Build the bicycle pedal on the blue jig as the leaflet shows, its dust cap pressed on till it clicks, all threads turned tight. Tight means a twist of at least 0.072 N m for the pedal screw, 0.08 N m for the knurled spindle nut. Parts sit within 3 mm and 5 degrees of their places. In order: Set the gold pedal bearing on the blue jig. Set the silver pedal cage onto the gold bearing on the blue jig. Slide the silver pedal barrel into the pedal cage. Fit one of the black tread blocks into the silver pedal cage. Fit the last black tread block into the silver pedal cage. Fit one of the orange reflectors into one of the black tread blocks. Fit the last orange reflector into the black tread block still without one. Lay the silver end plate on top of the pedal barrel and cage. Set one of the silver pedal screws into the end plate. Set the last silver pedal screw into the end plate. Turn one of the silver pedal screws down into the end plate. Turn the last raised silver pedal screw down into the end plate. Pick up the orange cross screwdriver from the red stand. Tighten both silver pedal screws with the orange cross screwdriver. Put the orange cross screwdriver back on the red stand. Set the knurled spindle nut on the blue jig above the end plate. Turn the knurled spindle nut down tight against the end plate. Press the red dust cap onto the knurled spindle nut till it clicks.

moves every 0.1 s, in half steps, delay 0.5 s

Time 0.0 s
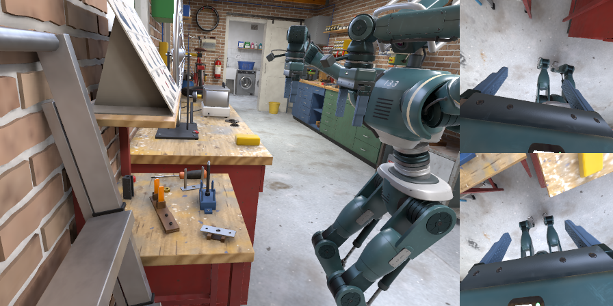C518 R557535517501600500501500600110e583491586 L578534436499600500502500600110e632478383

hold
B501501500
B503504501
B505507502
B507511503
B510515503
B513518504
B516522505
B517525506
B519528506
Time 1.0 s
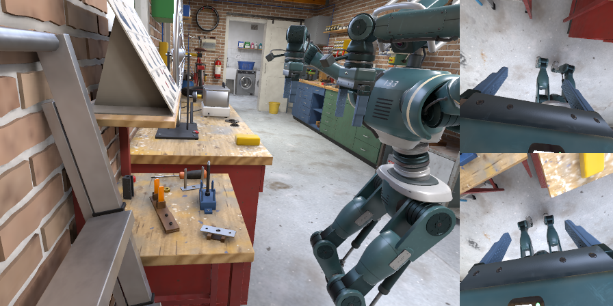C518 R556535516501600500500500600110e581491585 L578534434499600500501500600110e631478382

B521530507
B523532508
B524534508
B525537508
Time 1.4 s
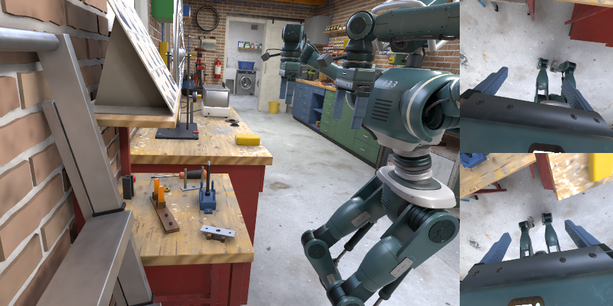C518 R550535507501600500499500600110e575491576 L573534426499600500500500600110e627478374

B525537509
B526539509
B527539509
B527539509
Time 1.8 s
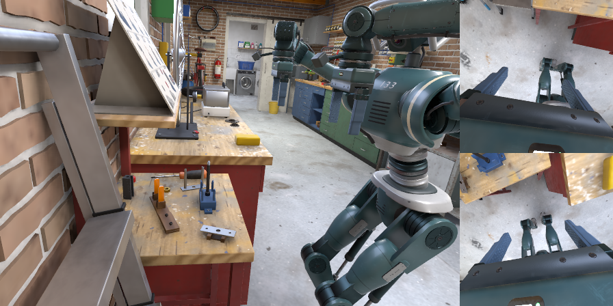C518 R541535492501600500497500600110e565491562 L566534412499600500498500600110e621478361

B528539509
B527539509
B527538509
B526537509
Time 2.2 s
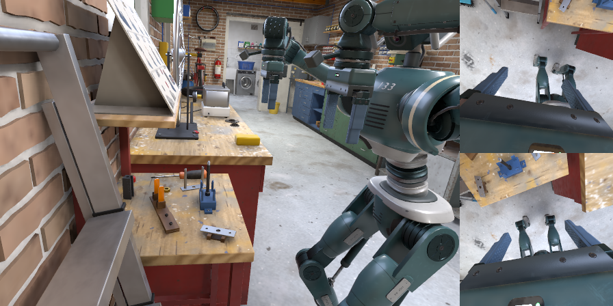C518 R531535473501600500494500600110e552491543 L557534393499600500495500600110e614478343

B525536508
B523534508
B521532508
B520530507
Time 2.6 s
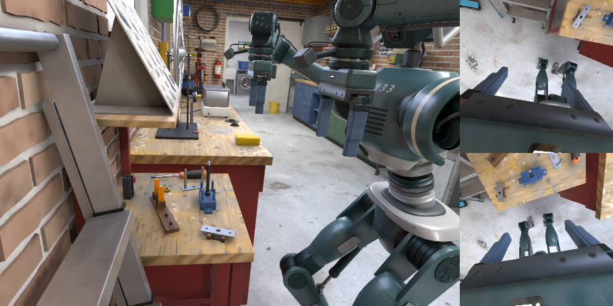C518 R519535453501600500492500600110e539491524 L548534373499600500493500600110e606478326

B518526506
B517523505
B515520505
B512517504
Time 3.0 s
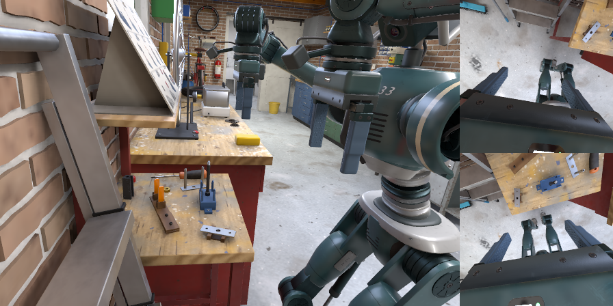C518 R510535434501600500489500599110e528491505 L540534355499600500490499600110e600478309

B509514503
B507510502
B504506502
hold
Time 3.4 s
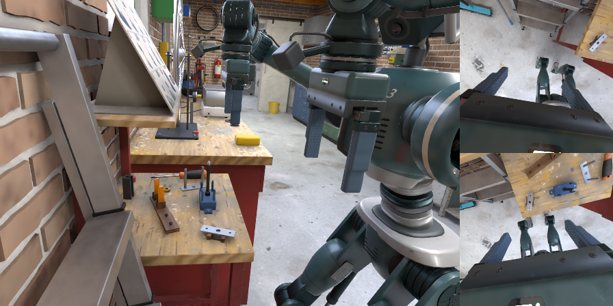C518 R503535419501600500487500599110e519491491 L535534341499600500488500599110e595478296

hold
hold
hold
hold
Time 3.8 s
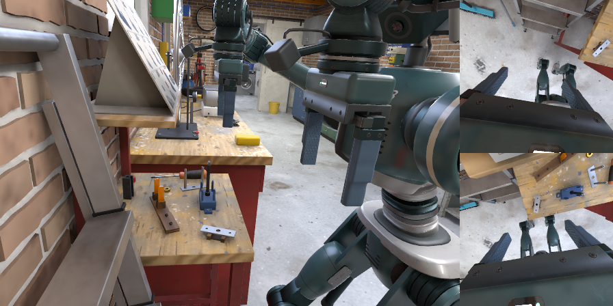C518 R499535411501600501486500599110e515491483 L532534334499600500487499599110e593478289

hold
hold
R500504500 L500504500
R500514500e500514500 L500514500e500514500
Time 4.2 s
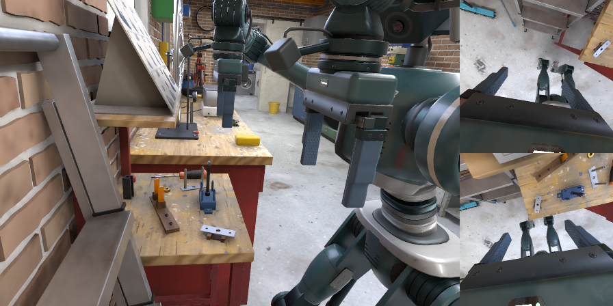C518 R499535411501600500486500599110e515491483 L532534333499600500487500599110e593478289

R500530500e500532500 L500530500e500532500
R500544500e500544500 L500544500e500542500
R500554500e499548501 L500554500e499546499
R500550500e499546501 L500550500e499544499
R500542500e500542500 L500542500e499542499
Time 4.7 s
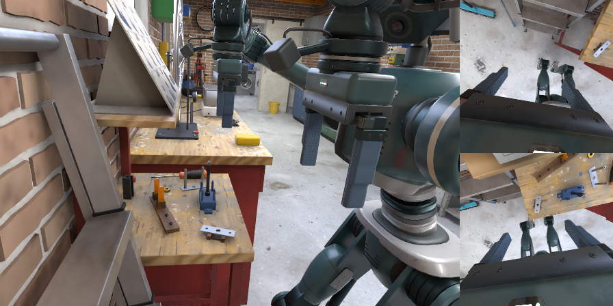C518 R499535411501600500486500599110e515492483 L532534333499600500487500599110e593478289

R500540500e500540500 L500540500e500542500
R500540500e500540500 L500540500e500540500
R500536500e500538500 L500536500e501538501
R500528500e501534499 L500528500e503536503
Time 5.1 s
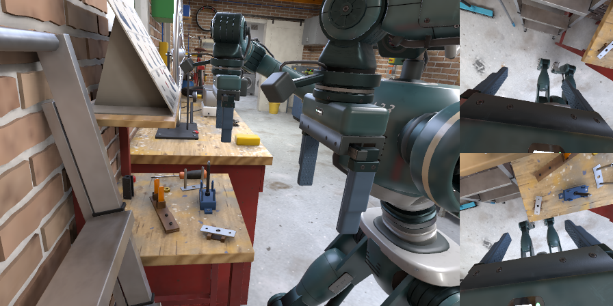C518 R499544411501600500486500599110e514500483 L532543333499600500487500599110e593486288

R500514500e503520497 L500514500e503524503
hold
hold
hold
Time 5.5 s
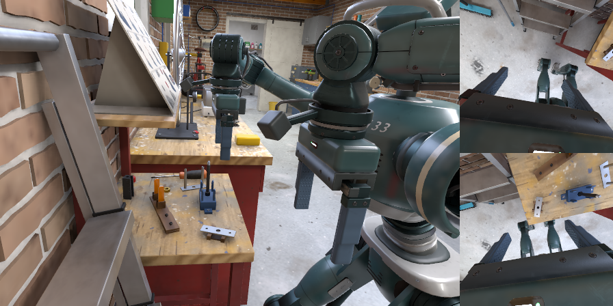C518 R499553411501600500486500599110e514509483 L532552333499600500487500599110e593495288

hold
hold
R497500503500504500500
R491500514499512501500
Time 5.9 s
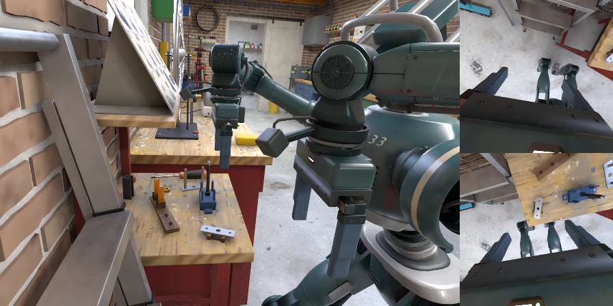C518 R499557411501600500486500599110e515514483 L532556333499600500487499599110e593500289

R483500528496524501500
R475500544493536501500
R467500558492548500500e520502558
R464500572490560501500e529500567
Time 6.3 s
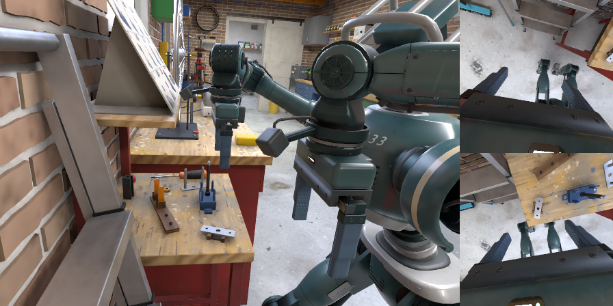C518 R499557411501600500486500599110e515514483 L532556333499600500487500599110e593500289

R464502583489570500500e537506578
R466504594484578498500e543514584
R470508599482582496500e551520587
R475510603480586494500e558524586
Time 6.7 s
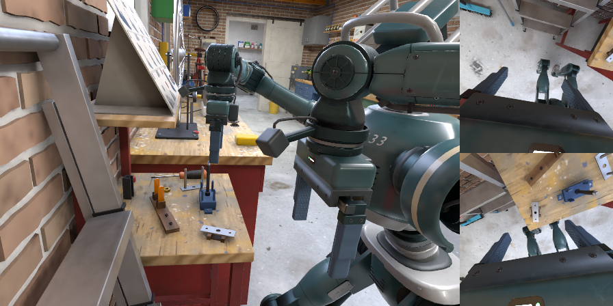C518 R495557418499600497507503600110e516514488 L532556333499600500487500599110e593500289

R482516602479586493500e563532581
R489520600476586490500e567538577
R497524592476580487500e566542567
R502524585476576487500e568538559
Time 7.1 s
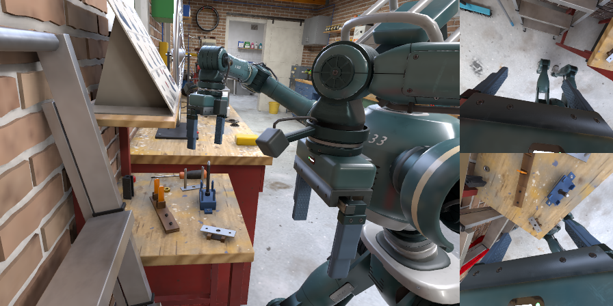C518 R487557436496599488558512581110e524516505 L532556333499600500487499599110e593500289

R506524572478570486500
R509524558479558487500
R509524547480548488500
R507520535485538490500
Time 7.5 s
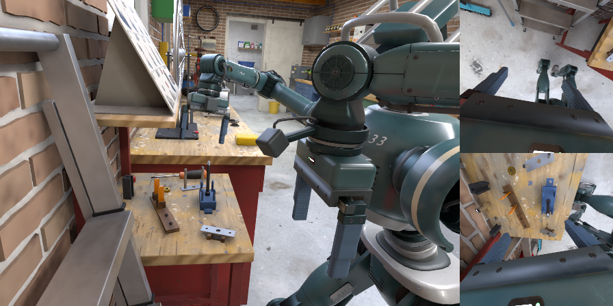C518 R484561457491596475595516528110e537523523 L532556333499600500487499599110e593500289

R505512523490526493500
R504506513496514496500
R501502504499504499500
hold
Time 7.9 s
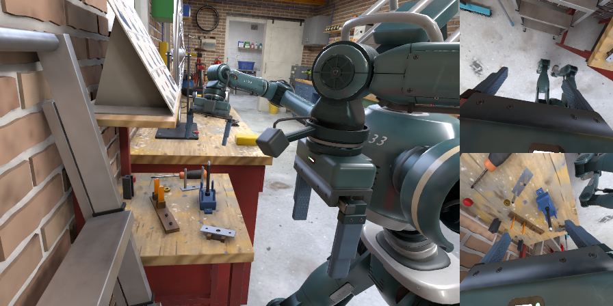C518 R486566472486592465597506478110e551531534 L532556333499600500487499599110e593500289

R500500500500500500500
R500500500
R499502499500500500460
R494510497500498500460
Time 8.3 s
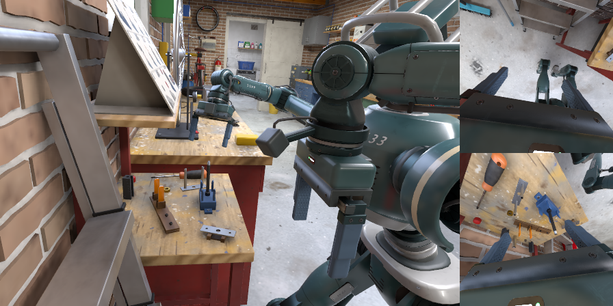C518 R487569476484591461592500462110e557536537 L532556333499600500487500599110e593500289

R489522494500494500460
R478540483499490501460
R466554471499488501460e469486485
R459568464499486501462
R457570467497482503500
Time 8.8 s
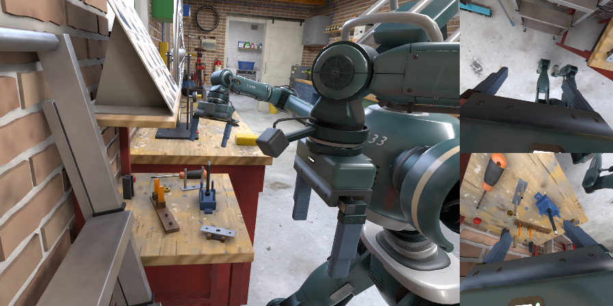C518 R486569476484591461592500462101e557536537 L532556333499600500487500599110e593500289

R461572480497476503500
R463566491497472503500
R458558485496472501500
R449546477496474499500
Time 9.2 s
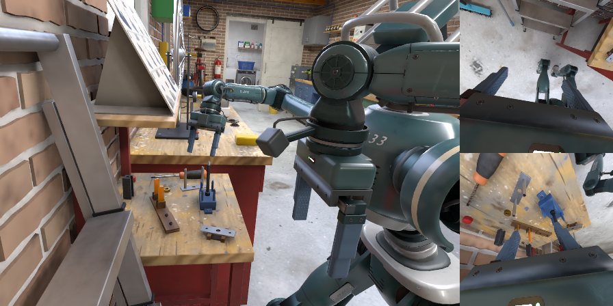C518 R481578471487590459595500469065e552535535 L532556333499600500487500599110e593500289

R439540478496474499500
R437534489497476500500
R448528509496480501500
R460522525496484501500
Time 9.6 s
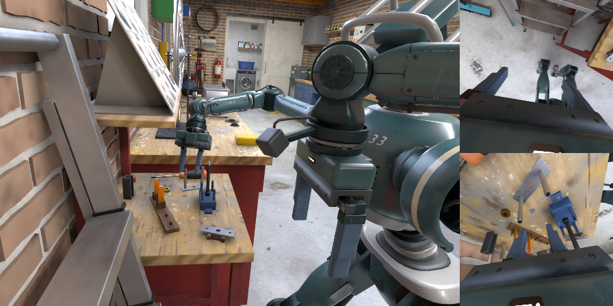C518 R472593467493589455599501487040e542536530 L532556333499600500487500599110e593500289

R474516528496488501500
R487510521497490500500
R497504511
hold
